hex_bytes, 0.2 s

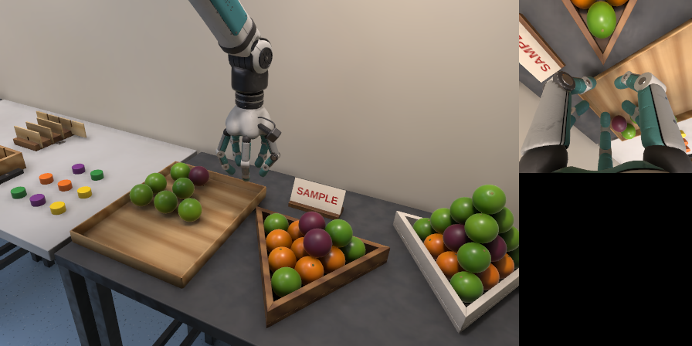R -11 424 777, 0 100 0, -93 0 38, 57, tips 0 -36 147, 34 -12 147, 21 29 147, -21 29 146, -35 -11 146. Base. Camera 1404, 2 49 87, 100 -4 0

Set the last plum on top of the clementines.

72FA2C85B8077ED7BAA4D800800800800800800800800800800800800800800800800800800
